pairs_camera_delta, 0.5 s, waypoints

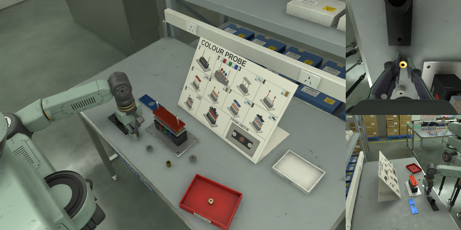R -147 70 1072, 11 69 72, 75 -54 40, 14. Base. Camera 820, -11 -69 -72

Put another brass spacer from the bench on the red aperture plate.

position x=+13 y=-87 z=-79 grip=-4 | base forward=+0 left=+0 turn_left=+0.0
